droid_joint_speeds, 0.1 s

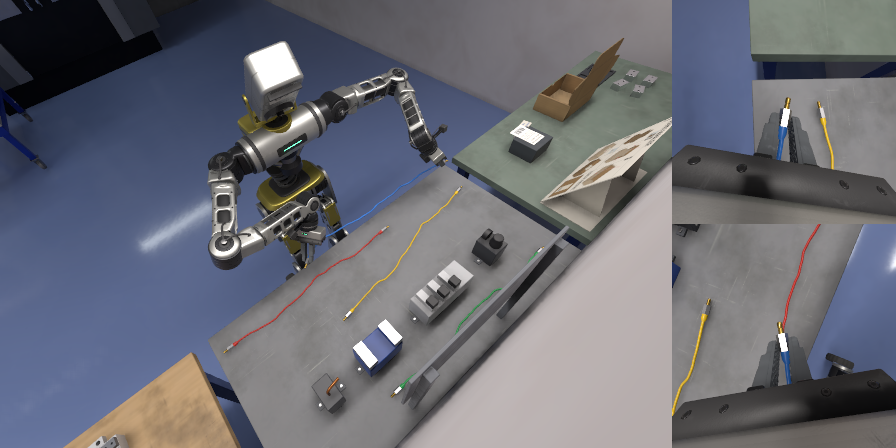R joints 86 32 -103 129 -116 106 153, 344 -165 117, 27 -40 -88, -83 -56 0, 14. L joints 2 85 -15 119 -132 90 108, 353 498 118, 13 51 -85, 97 -26 0, 14. Torso joints 464. Base. Camera 906 -339 1067, -52 29 -81, 62 78 -12

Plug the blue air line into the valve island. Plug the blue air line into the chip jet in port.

[0.42, 0.31, 0.04, -0.16, 0.13, -0.23, -0.81, 1.00, 1.09, -0.83, -0.34, -0.02, -0.41, 0.82, -0.71, 1.00, -0.014, 0.000, 0.000, 0.00]
